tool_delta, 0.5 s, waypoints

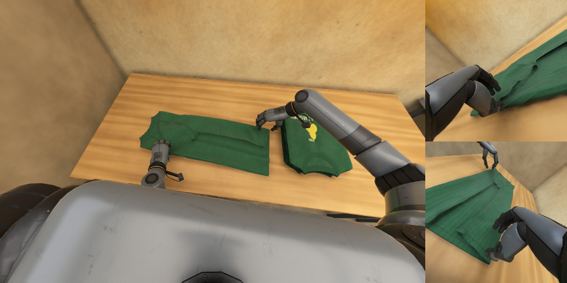R 272 600 397, -1 100 0, -98 -1 20, 48, tips 17 14 124, 26 79 125, 6 79 125, -16 80 121. L -216 626 284, -8 88 48, 12 48 -87, 24, tips 17 -26 124, 25 -67 124, 6 -68 124, -14 -67 121. Base. Head 9 62. Camera 671, 0 88 47, 100 0 0

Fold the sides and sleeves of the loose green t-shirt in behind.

R500500500500500500499t500500500i500501500m500500500r500501500 L523494453467510523499t500500500i500500500m500500500r500500500
